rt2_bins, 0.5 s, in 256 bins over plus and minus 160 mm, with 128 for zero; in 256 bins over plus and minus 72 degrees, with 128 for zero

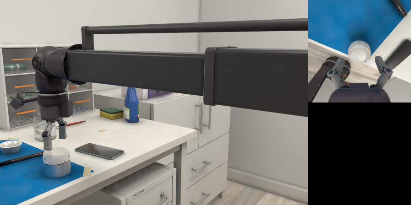R 17 1046 74, 0 0 -100, 85 53 0, 70. Camera -372 435 318, 77 61 -20, 62 -78 0

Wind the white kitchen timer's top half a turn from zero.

0 128 128 111 128 128 128 1
